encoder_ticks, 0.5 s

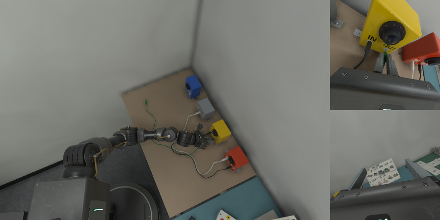R joints 5 73 47 142 -65 -22 -54, 472 -446 508, 99 13 -7, 12 -98 -13, 110. L joints 15 29 -8 90 -19 -45 -112, 661 403 43, 82 5 -57, 31 -87 37, 10. Torso joints 770. Base. Camera 396 77 1200, 0 43 -90, 100 -7 -3
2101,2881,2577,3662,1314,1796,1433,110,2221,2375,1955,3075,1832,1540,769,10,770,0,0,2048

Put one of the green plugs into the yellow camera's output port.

2102,2882,2574,3661,1316,1794,1432,110,2238,2374,1952,3050,1830,1551,766,0,770,0,0,2048
